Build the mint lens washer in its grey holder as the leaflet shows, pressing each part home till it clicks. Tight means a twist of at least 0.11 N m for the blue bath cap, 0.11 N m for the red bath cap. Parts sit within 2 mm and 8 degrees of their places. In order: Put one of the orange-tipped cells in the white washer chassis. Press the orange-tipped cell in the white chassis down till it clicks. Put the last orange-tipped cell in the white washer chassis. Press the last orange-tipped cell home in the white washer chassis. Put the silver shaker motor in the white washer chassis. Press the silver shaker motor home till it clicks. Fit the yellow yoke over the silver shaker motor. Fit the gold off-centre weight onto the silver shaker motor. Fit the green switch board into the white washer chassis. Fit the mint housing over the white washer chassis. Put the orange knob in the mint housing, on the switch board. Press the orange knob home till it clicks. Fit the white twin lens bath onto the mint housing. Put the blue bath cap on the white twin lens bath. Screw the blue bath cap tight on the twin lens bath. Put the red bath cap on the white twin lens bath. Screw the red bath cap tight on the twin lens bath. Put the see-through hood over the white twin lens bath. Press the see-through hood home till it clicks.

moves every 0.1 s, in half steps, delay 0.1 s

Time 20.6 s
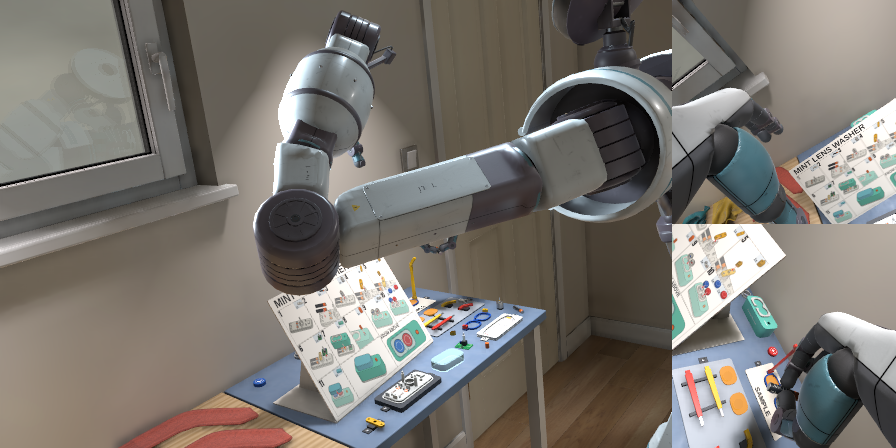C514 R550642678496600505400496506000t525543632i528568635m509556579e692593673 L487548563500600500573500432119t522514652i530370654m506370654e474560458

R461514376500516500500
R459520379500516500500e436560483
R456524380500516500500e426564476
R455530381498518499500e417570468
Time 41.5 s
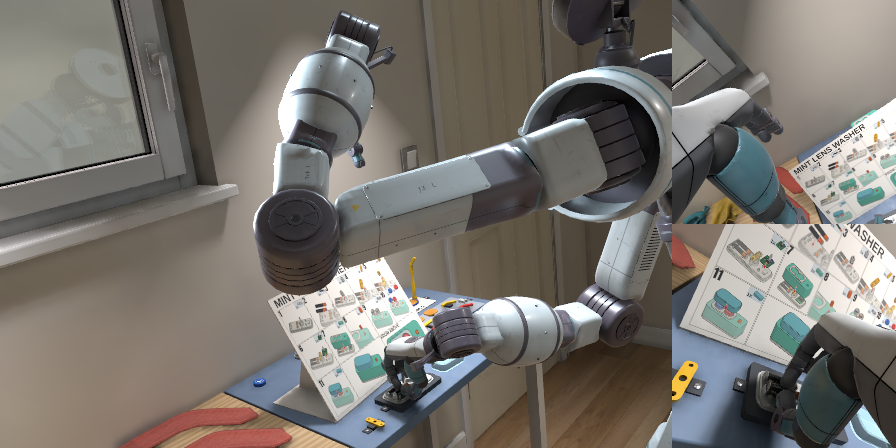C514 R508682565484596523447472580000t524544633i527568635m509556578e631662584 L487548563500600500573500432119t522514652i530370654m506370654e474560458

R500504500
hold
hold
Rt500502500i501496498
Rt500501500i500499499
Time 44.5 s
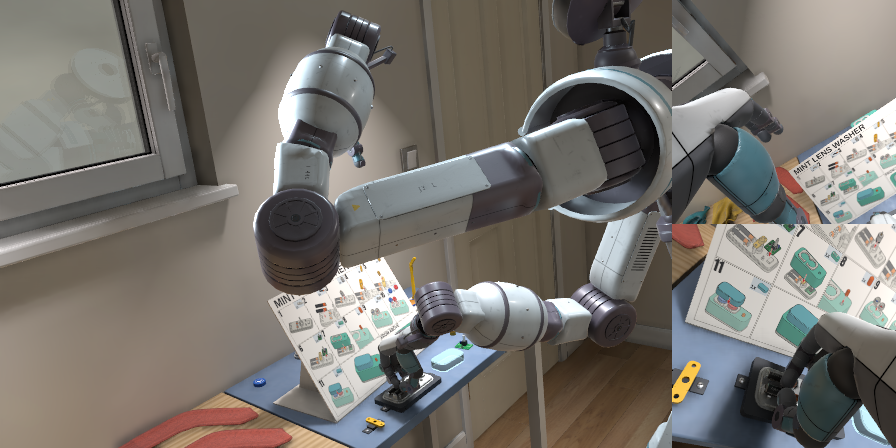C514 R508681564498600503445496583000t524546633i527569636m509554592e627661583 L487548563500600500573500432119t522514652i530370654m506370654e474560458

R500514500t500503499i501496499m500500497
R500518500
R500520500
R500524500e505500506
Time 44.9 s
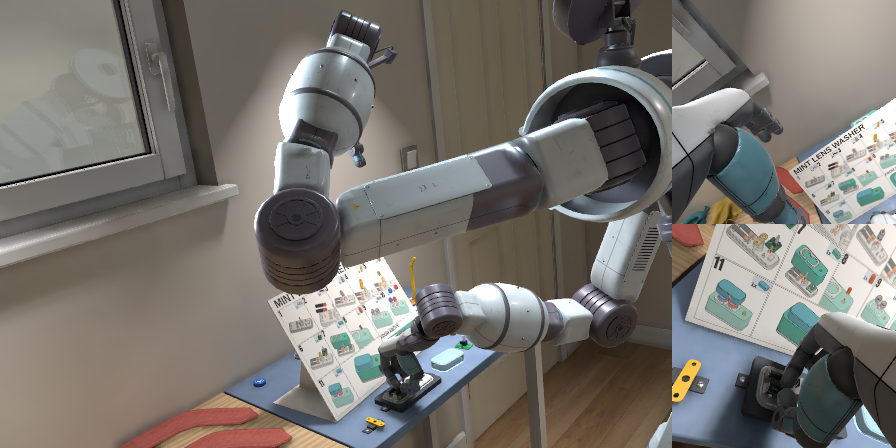C514 R508682564497600503445496583000t524546633i528568634m509554590e627661582 L487548563500600500573500432119t522514652i530370654m506370654e474560458

R500528500
R500528500
R501530498
hold
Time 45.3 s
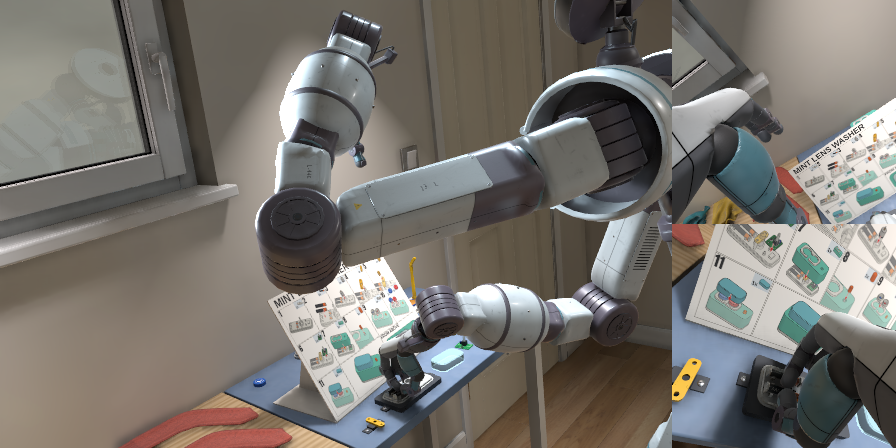C514 R508683564497600503445496583000t524545632i528568633m509554589e627661583 L487548563500600500573500432119t522514652i530370654m506370654e474560458

R500528500
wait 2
R500516500501500498500t500502500i500498501
R500500500t500501500i500499500
R502478501t500499500i500501500
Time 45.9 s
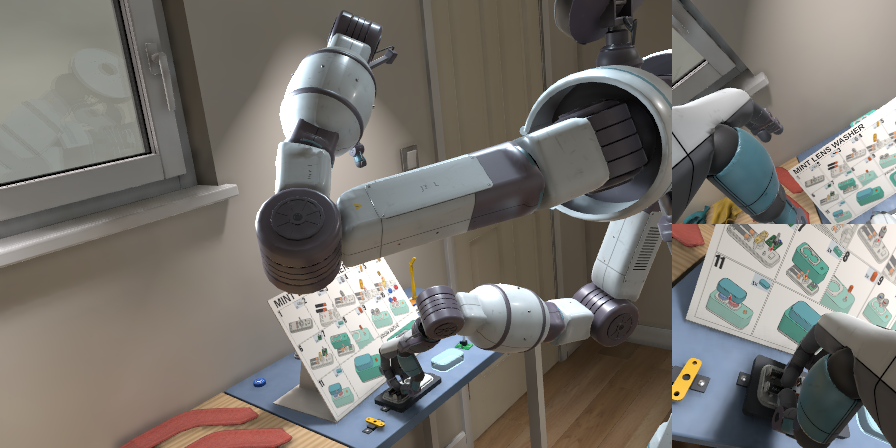C514 R508683564496600503445496583000t524546632i528568633m509554589e628661583 L487548563500600500573500432119t522514652i530370654m506370654e474560458

R506456509502502501500
R523442529t500496500i499505500m500500501e504496525
R546448553500504500500t500498501i499504502m500500502e524498539
R566466582500506500500t500495501i499506502m500500503e551504552
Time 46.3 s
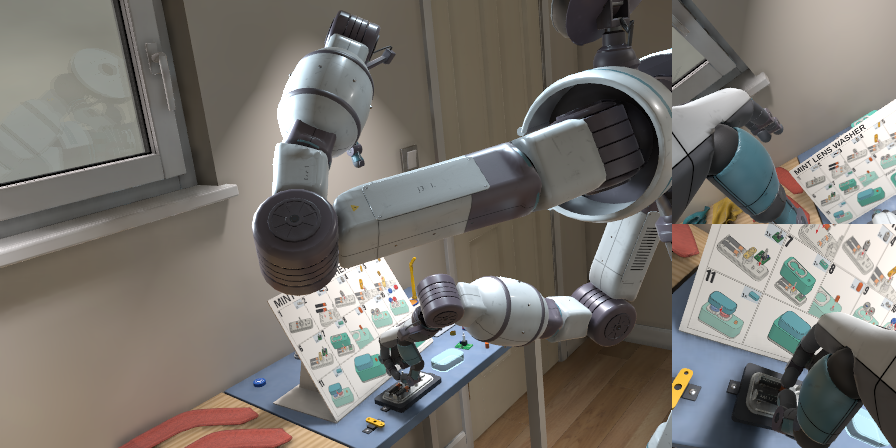C514 R510675566496600504445495583000t524544632i528570633m509554590e627661585 L487548563500600500573500432119t522514652i530370654m506370654e474560458

R579482599501508498500t500493501i499508502e572504557
R586498606500510497500t500490500i498511500e586504562
R586500606500510497500t500490502i498510500e590498560
R586504606501508498500t500494500i499506500e594496558
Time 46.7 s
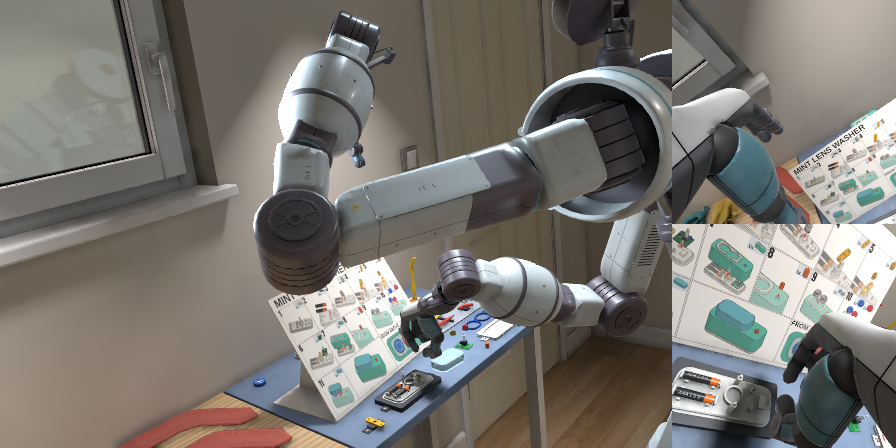C514 R525670585496600504450495586010t524537633i526579635m509554592e641661596 L487548564500600500573500432119t522514652i530370654m506370654e474560458

R586504606501508498500e596490555
R586506606501508498500e597486553
R586502606501510498500e597480553
R587504605501510498500e600476550
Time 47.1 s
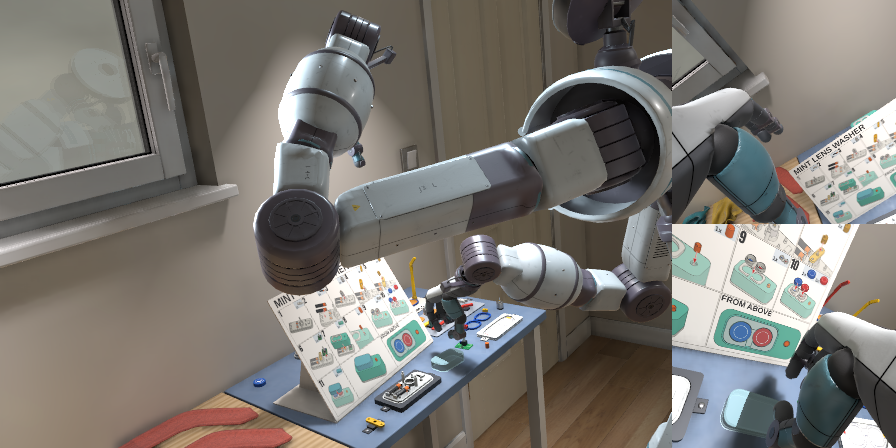C514 R541671604497600504454495589018t524531633i525585635m509554592e661660608 L487548563500600500573500432119t522514652i530370654m506370654e474560458

R585502605500508500500e599470547
R585504605500508500500e599464544
R586504604501510498500e598458541
R586504606501510498500e597452540
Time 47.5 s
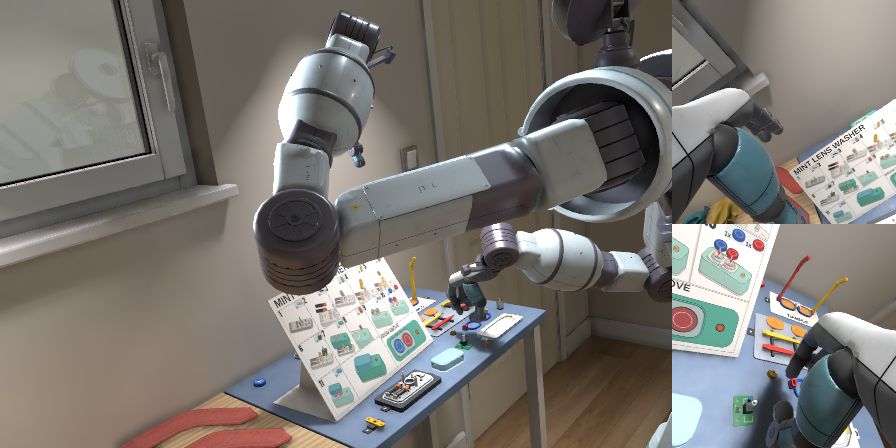C514 R561672629497600504460496592019t524531633i525585635m509554592e682654618 L487548563500600500573500432119t522514652i530370654m506370654e474560458

R586504606500508500500e596448537
R587506605500508500500e594446533
R584502605501510498500e588442531
R581504600501508498500e580440526
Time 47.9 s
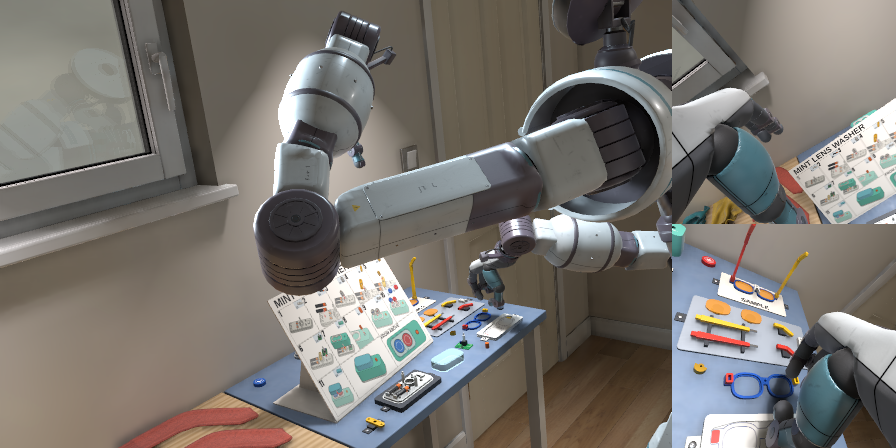C514 R579673651498600504466496594019t524531633i525585635m509554592e702643626 L487548563500600500573500432119t522514652i530370654m506370654e474560458

R573508590500508500500e572444520
R557514568500506500500e555460513
R538514547e534474507
R520512524501502498500e516488502
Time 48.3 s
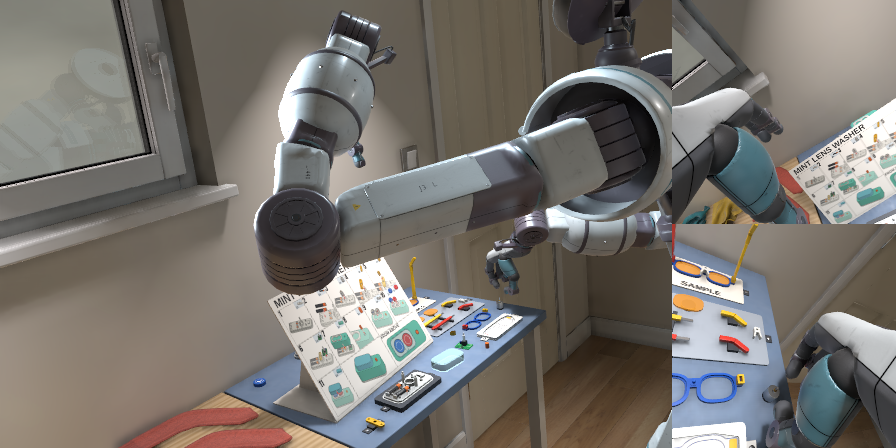C514 R594674670498600504471496596019t524531633i525585635m509554592e717632630 L487548563500600500573500432119t522514652i530370654m506370654e474560458

Re504496501
hold
hold
R491504499
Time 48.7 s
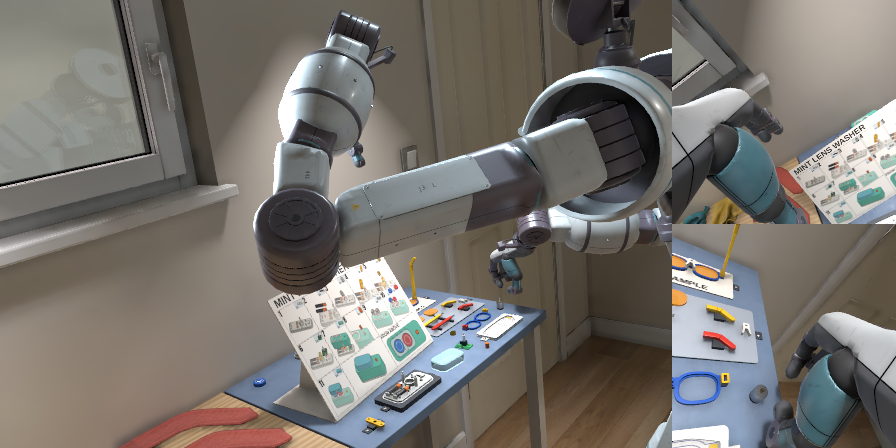C514 R596676673499600504472496596019t524531633i525585635m509554592e719630631 L487548563500600500573500432119t522514652i530370654m506370654e474560458

R483510500
R477518498
R477524498
R484530498
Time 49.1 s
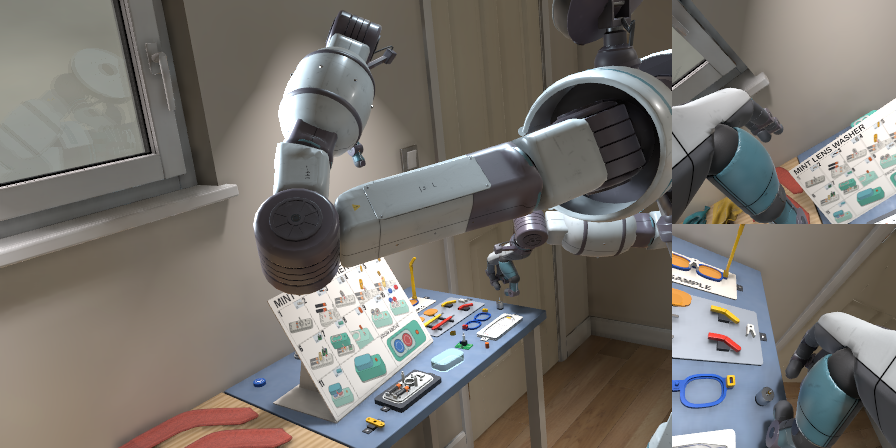C514 R593677672499600504472496596019t524531633i525585635m509554592e716633630 L487548563500600500573500432119t522514652i530370654m506370654e474560458

R493534500
R500534500
R501528498
R500518500
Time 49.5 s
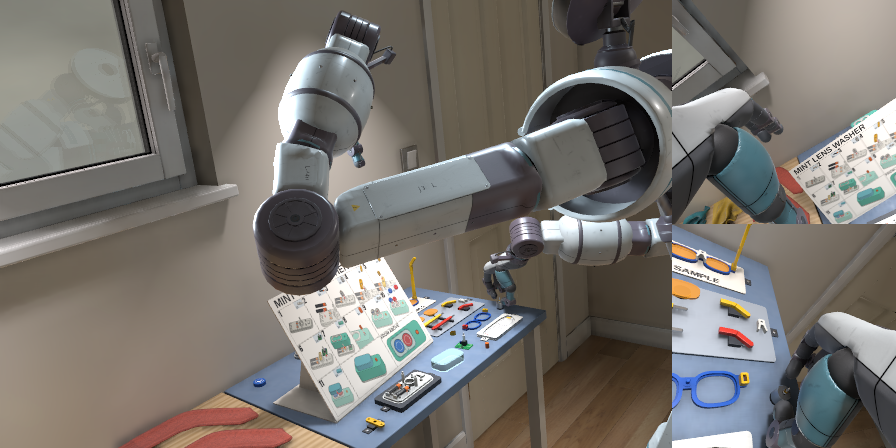C514 R591684672499600504472496596019t524531633i525585635m509554592e714636628 L487548563500600500573500432119t522514652i530370654m506370654e474560458

R499512502
hold
hold
hold
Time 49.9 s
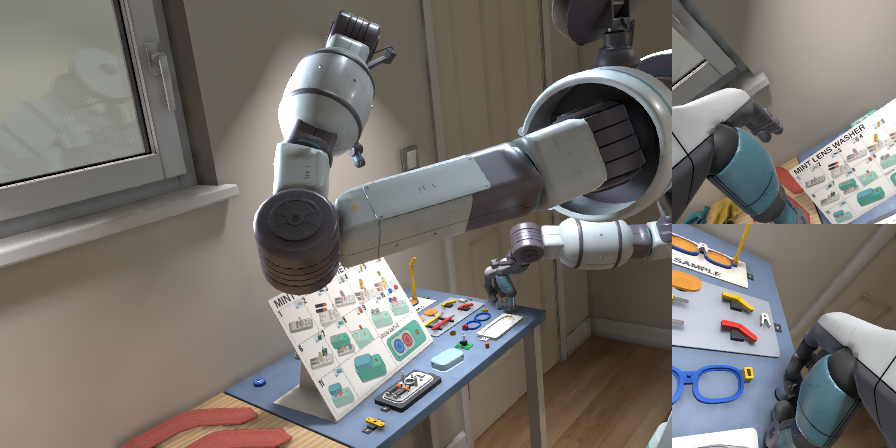C514 R591687672499600504472496596019t524531633i525585635m509554592e714636627 L487548563500600500573500432119t522514652i530370654m506370654e474560458

Rt500502500i500498500
Rt500505500i500495500
hold
Ri500495500
Ri500495500
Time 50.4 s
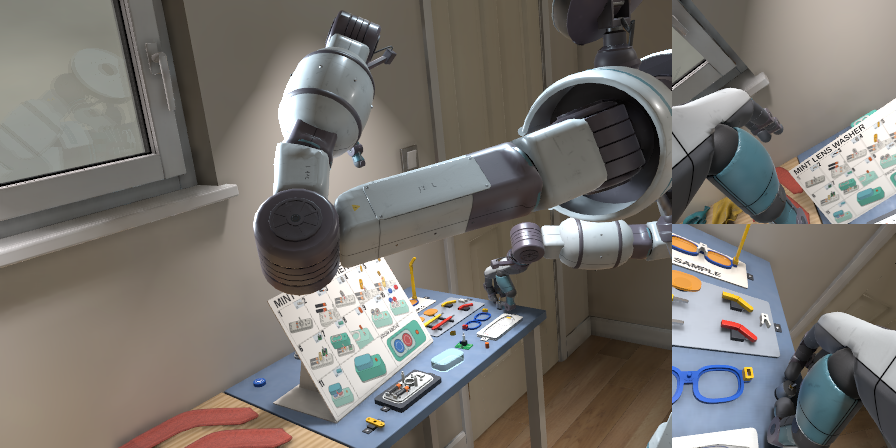C514 R591687672499600504472496596012t524535633i526581635m509554592e714636627 L487548563500600500573500432119t522514652i530370654m506370654e474560458

Rt500501500i501495500
Rt500502500i501495500
Rt500503500i500495500
Rt500503500i500495500
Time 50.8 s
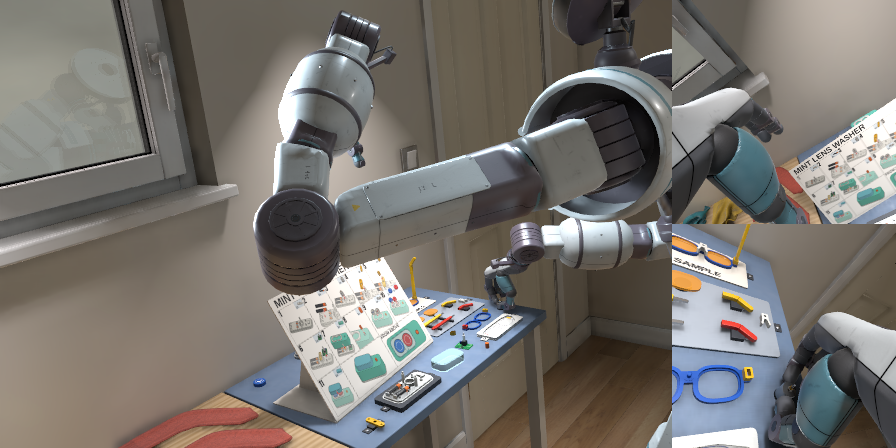C514 R591687672499600504472496596007t524537633i527575636m509554592e714636627 L487548563500600500573500432119t522514652i530370654m506370654e474560458

Rt500502498i500497498
Rt501505497i501495496m500500496
Rt502509496i502492495
Rt501508497m500500496
Rt501510497i502491497m500500496
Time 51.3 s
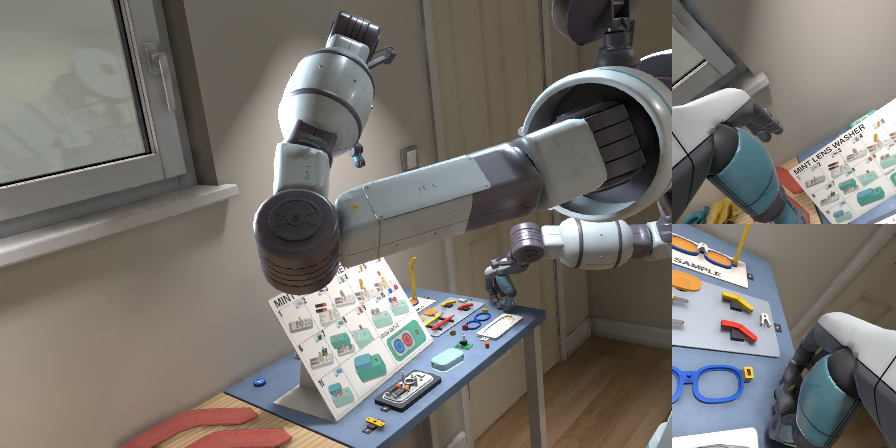C514 R591687672499600504472496596006t524538632i527573635m509554590e714636627 L487548563500600500573500432119t522514652i530370654m506370654e474560458

R500498500m500500496
R501492498i501491496m500500496
R501484498m500500496e503492507
R498476496e502490511
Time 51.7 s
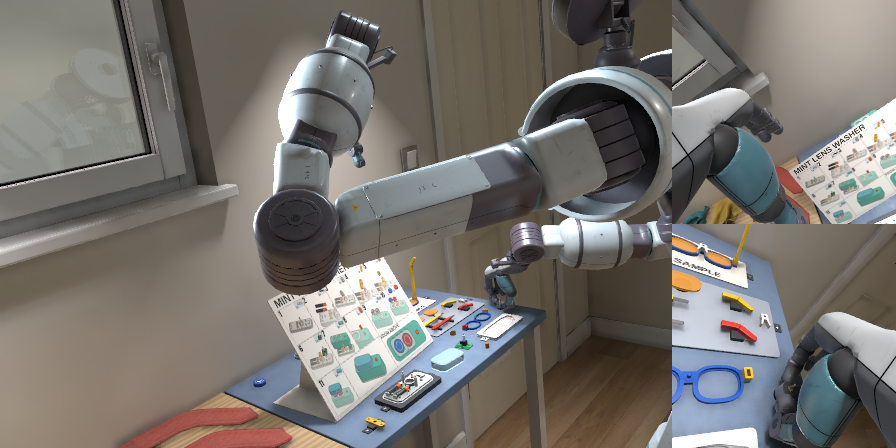C514 R591686672499600504472496596005t524539633i528573635m509554585e714636627 L487548563500600500573500432119t522514652i530370654m506370654e474560458

R493470493500496500500m500500496e501490513
R479470475500484500500e498492513
R461472455500470500500e494492518
R443472435500458500500m500502499e486494522
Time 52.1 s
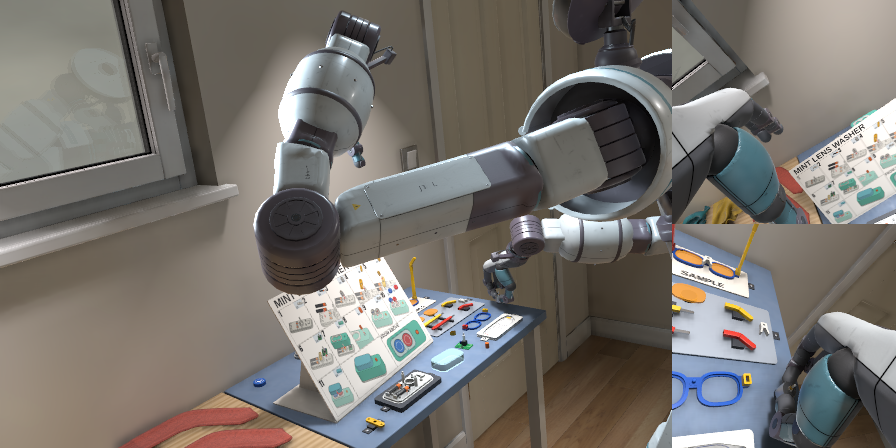C514 R589681670499600504468495594005t524539633i527573635m509554580e714634629 L487548564500600500573500432119t522514652i530370654m506370654e474560458

R433472425499452502500e480494525
R430470420499448502500e473494527
R428472419499446502500e465496529
R428476416499446502500e457500528
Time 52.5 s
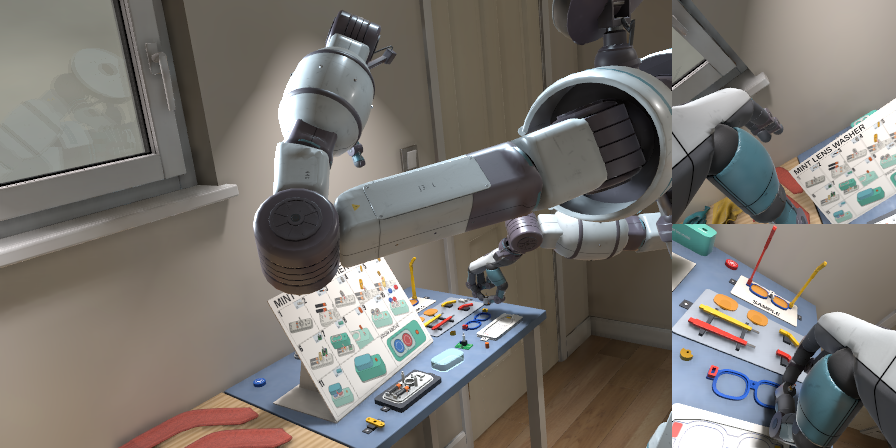C514 R576675655497600504439495579006t524539633i527573635m509556579e710633634 L487548563500600500573500432119t522514652i530370654m506370654e474560458

R428476416499448502500e450502528
R428476416497448500500e442504525
R425476416497448500500e434506524
R423478415497450500500e425508522
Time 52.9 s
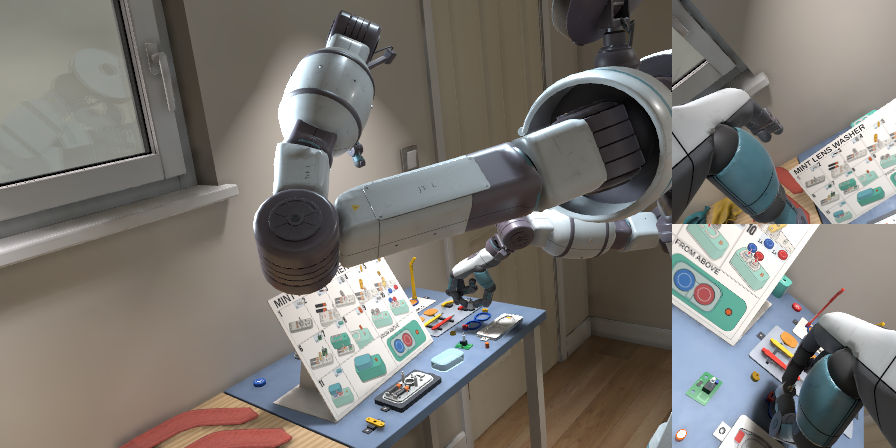C514 R562670638497600503414495551006t524539633i527573635m509556579e699634640 L487548564500600500573500432119t522514652i530370654m506370654e474560458

R423480412499450502500
R423484412499450502500
R421486414497450500500
R423492415497448500500
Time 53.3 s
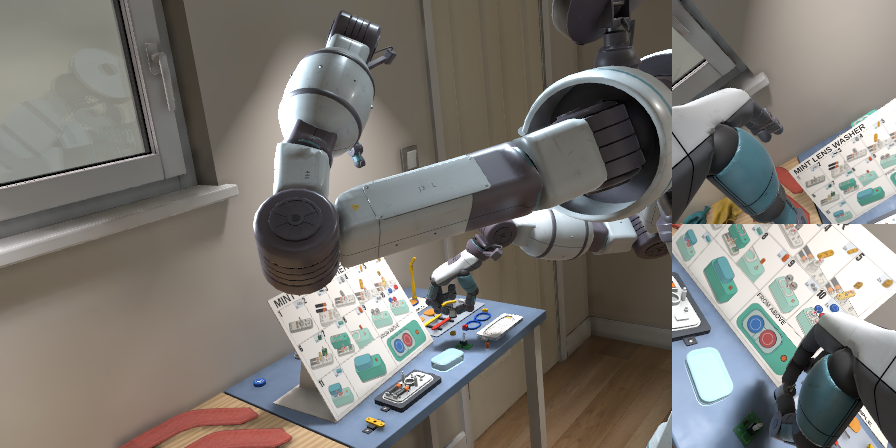C514 R546666620496600502402495518006t524539633i527573635m509556579e683636644 L487548563500600500573500432119t522514652i530370654m506370654e474560458

R424496413497446500500
R428504416497446500500
R428508416497444500500
R429512417499442502500
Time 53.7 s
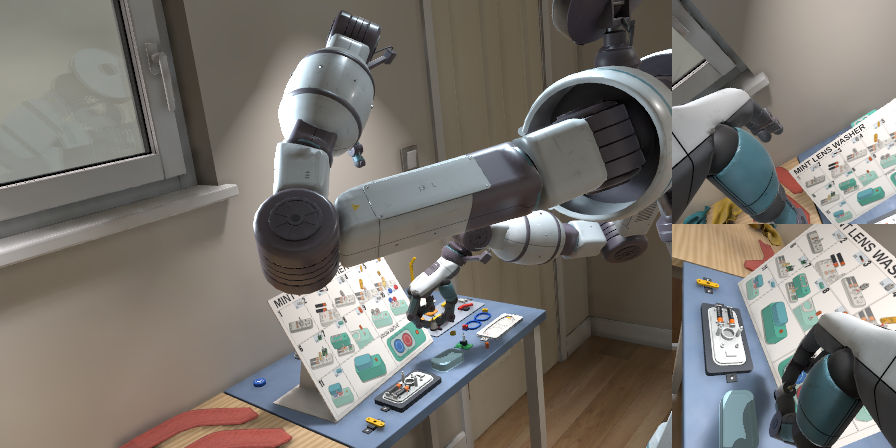C514 R531665603496600500402496481006t524539633i527573635m509556579e663637646 L487548563500600500573500432119t522514652i530370654m506370654e474560458

R430516420499442502500
R434522423497446500500
R441524431497450500500
R454524447497462500500
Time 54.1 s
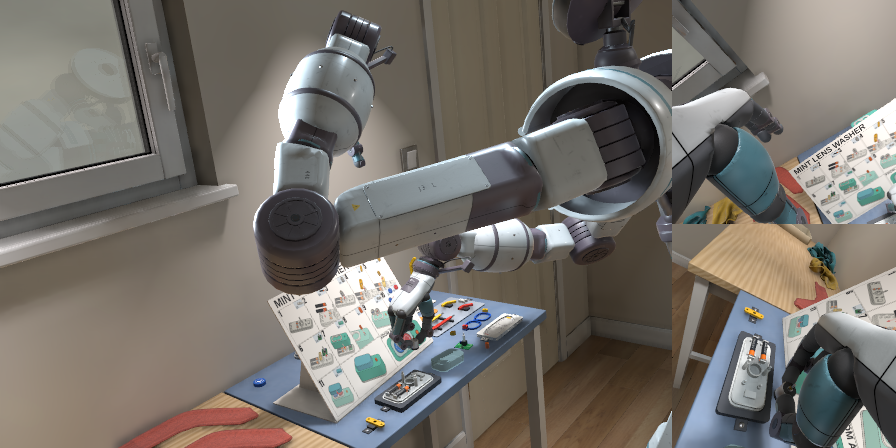C514 R517668586496600499417496444006t524539633i527573635m509556579e642635646 L487548563500600500573500432119t522514652i530370654m506370654e474560458

R469522465499474502500
R486516482
R495506494500496500500
hold
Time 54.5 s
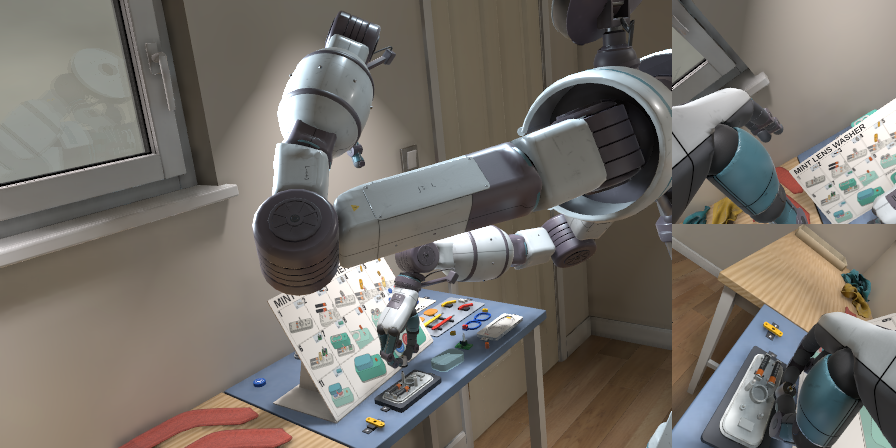C514 R510673577496600497431496428006t524539633i527573635m509556579e631634643 L487548563500600500573500432119t522514652i530370654m506370654e474560458

hold
R507506487498502499500
R512512477497502498500
R512520477502500494500
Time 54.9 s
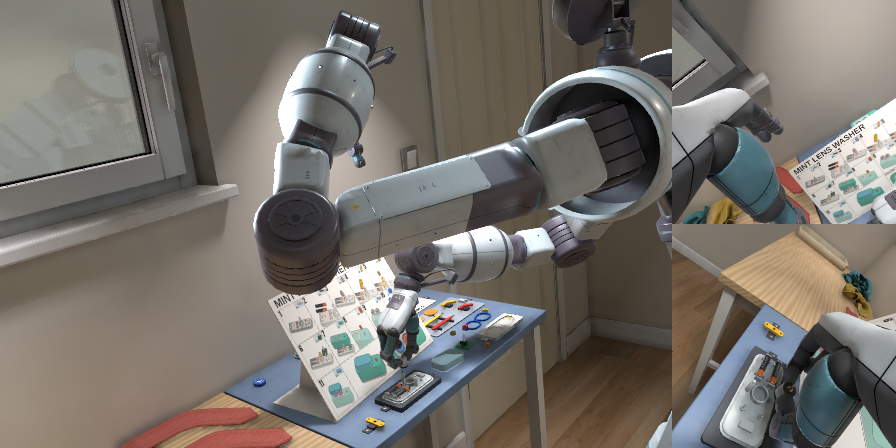C514 R510673577497600497431496428006t524539633i527573635m509556579e631634642 L487548563500600500573500432119t522514652i530370654m506370654e474560458

R507524487507500490500
R502526494510500490500
R500524497510500490500
R498516499
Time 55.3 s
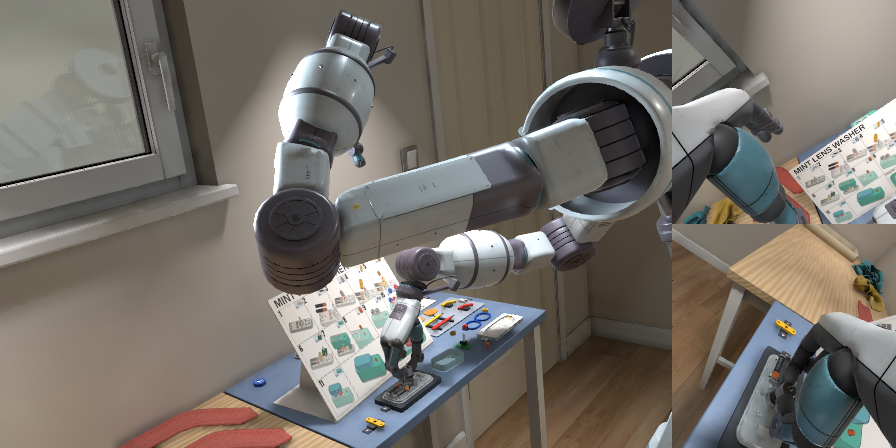C514 R512678573503600500430502429006t524539633i527573635m509556579e629635640 L487548563500600500573500432119t522514652i530370654m506370654e474560458

R498508499
R500504497499500502500
R498502496498500503500
R498502499493500507500
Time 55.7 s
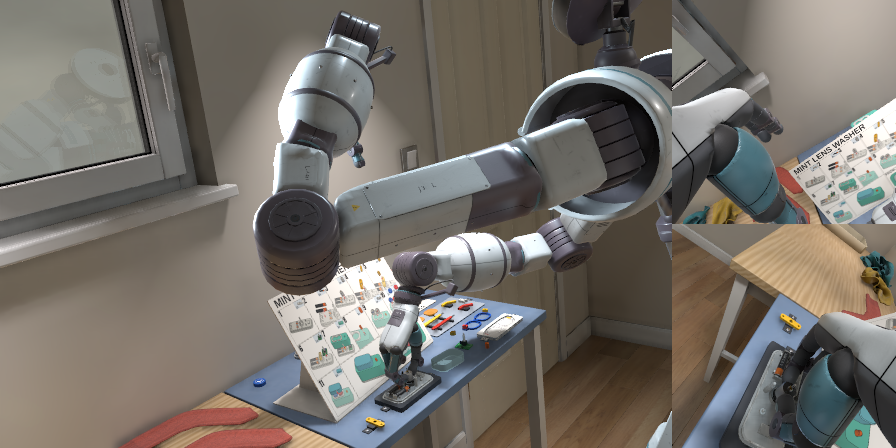C514 R512681573505600503430505428006t524539633i527573635m509556579e627635640 L487548563500600500573500432119t522514652i530370654m506370654e474560458

R500500503490500510500
R503502502491500509500
R502502501493500507500
R502502501
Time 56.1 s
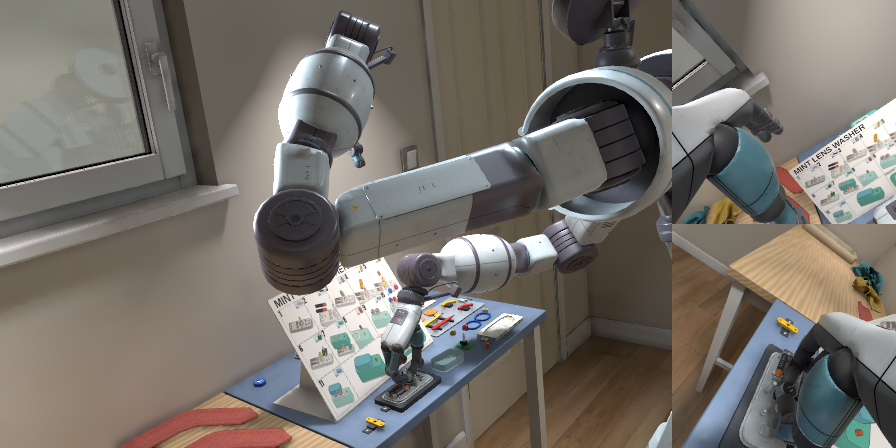C514 R512681573499600498430498428006t524539633i527573635m509556579e631637640 L487548564500600500573500432119t522514652i530370654m506370654e474560458

hold
hold
R500502500
hold
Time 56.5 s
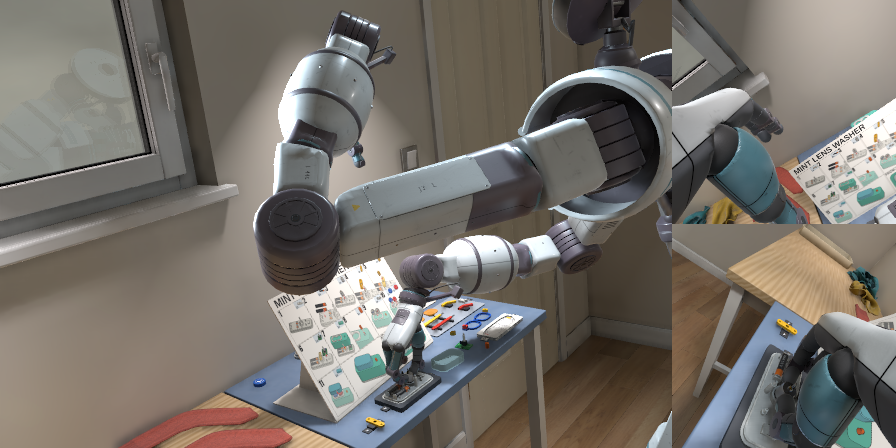C514 R512681573498600495430495428006t524539633i527573635m509556579e633637640 L487548563500600500573500432119t522514652i530370654m506370654e474560458

hold
Rt501506498i501493496
Rt500502499i500497499
Rt500499500i500501500
hold
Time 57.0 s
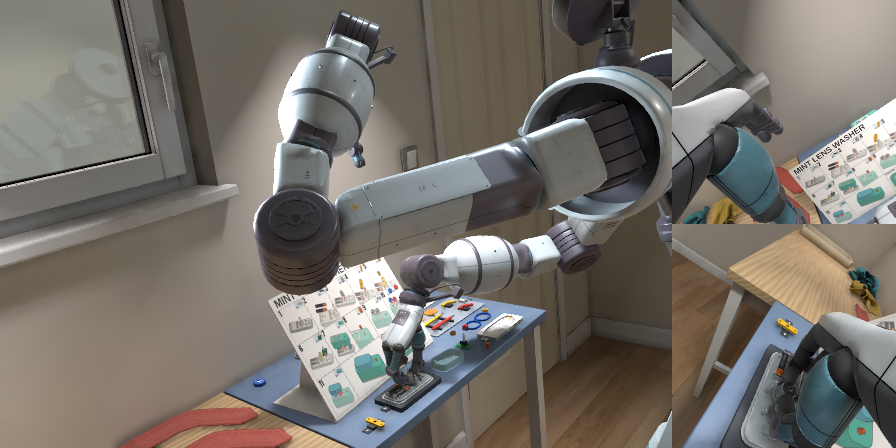C514 R512681573498600496430495428006t524538633i527573635m509556579e633637640 L487548563500600500573500432119t522514652i530370654m506370654e474560458

Ri500501500
Rt500499500
Rt500497500i500502500
Ri500502499
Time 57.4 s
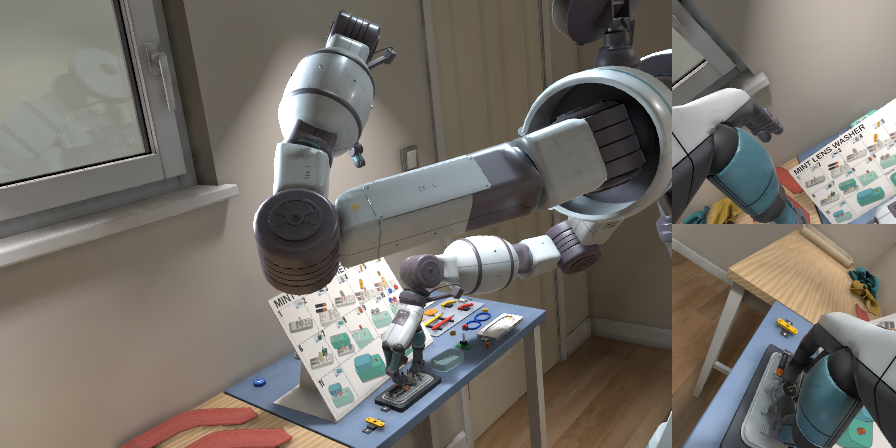C514 R512681573498600496430495428008t524537633i527575636m509556579e633637639 L487548563500600500573500432119t522514652i530370654m506370654e474560458

hold
Rt500501500i499503500m500499505
R500498500t500502500m500498509
R500490500t501503500m500498509
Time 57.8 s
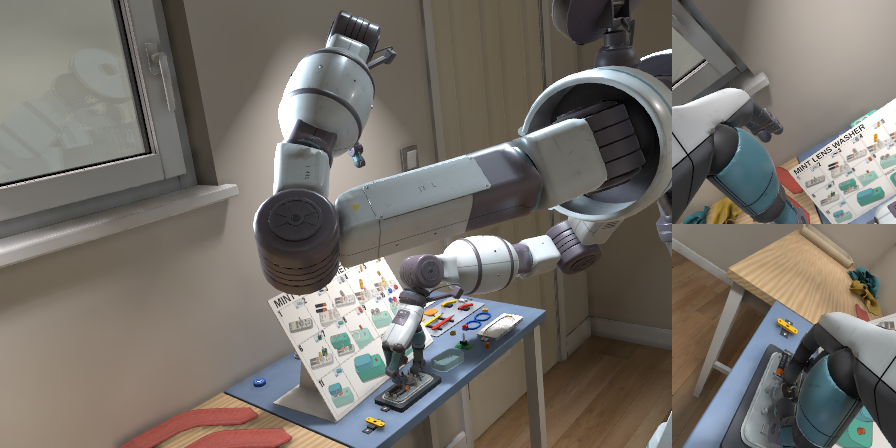C514 R512681573498600496430495428012t524535633i526577635m509556580e633637640 L487548563500600500573500432119t522514652i530370654m506370654e474560458

R500480500m500500507
R502480501503500500500t500501500m500500505
R503484502504500501500
R503492502
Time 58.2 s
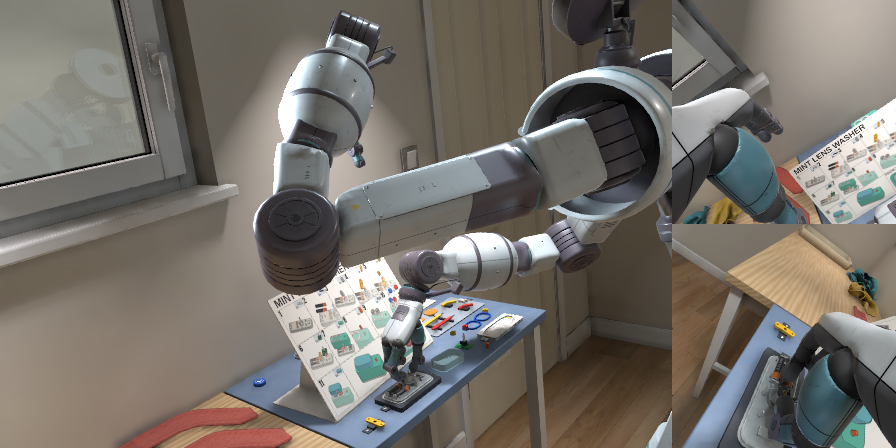C514 R512678573498600496430496428009t524537633i526579636m509554591e632637640 L487548563500600500573500432119t522514652i530370654m506370654e474560458

Rm499500501
hold
Rt500502500i500496500m500500501
Rt500504500i501495500
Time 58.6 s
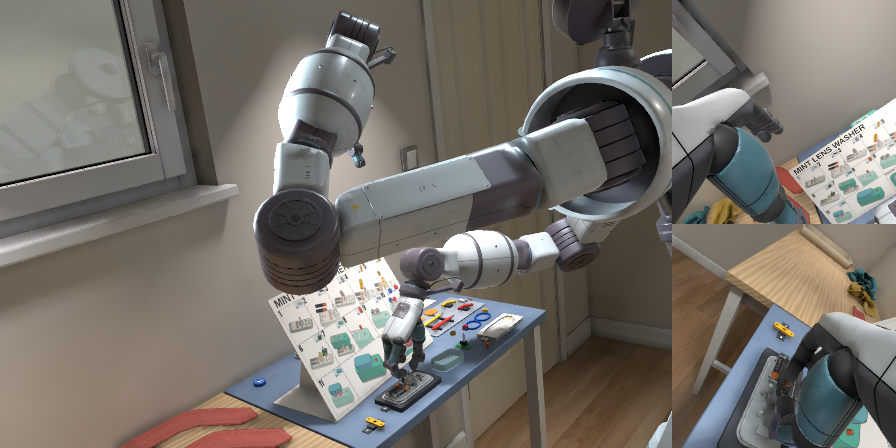C514 R512677574497600498430496428009t524537633i526579636m508554592e632636641 L487548563500600500573500432119t522514652i530370654m506370654e474560458

Rt500504500i501495500
Rt500503500i501495500
Rt500503500
hold
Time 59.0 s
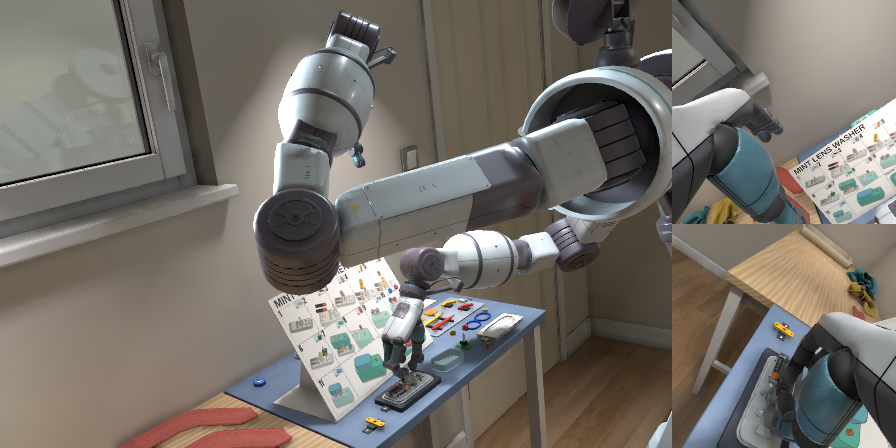C514 R512677574498600498430497428002t524541633i527573636m509554593e632636641 L487548563500600500573500432119t522514652i530370654m506370654e474560458

Rt500503500
Rt500502499i500497498m500500499
R500504500t501500500i499500500m500501500
R500508500t500500499i500499500
R500512500t500501501i500501501m500500501
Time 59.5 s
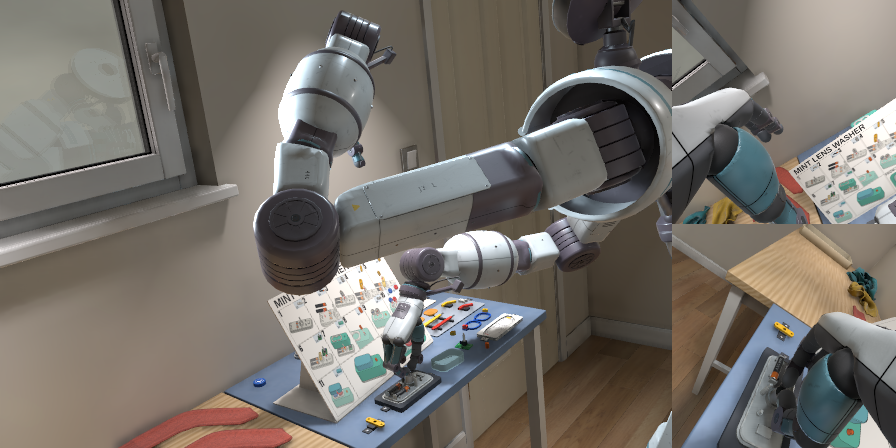C514 R512678574498600498430497428000t524544633i527570635m509554593e632636641 L487548563500600500573500432119t522514652i530370654m506370654e474560458

R500514500
R500514500
R502518501
R502522501i499502501
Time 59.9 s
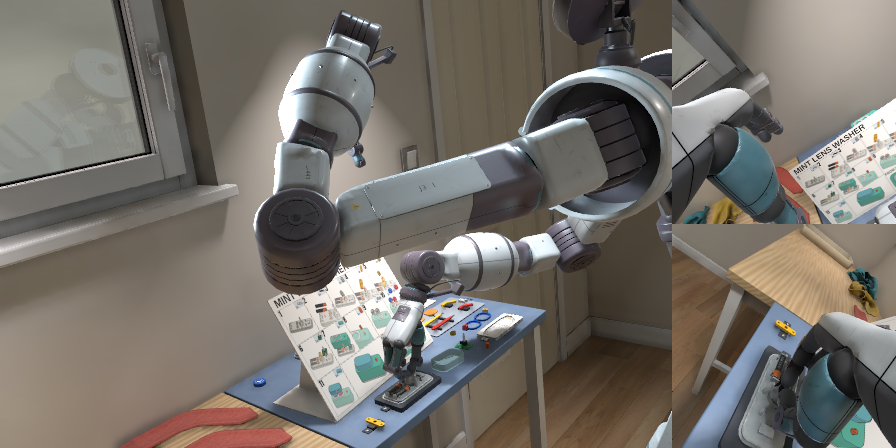C514 R512679574497600497430496428000t524546633i528570634m509554593e632637640 L487548563500600500573500432119t522514652i530370654m506370654e474560458

R500526503i499502502
R499530502
R499532502t501500501i500500502m500500499
Rt501504499i500497500m500500496
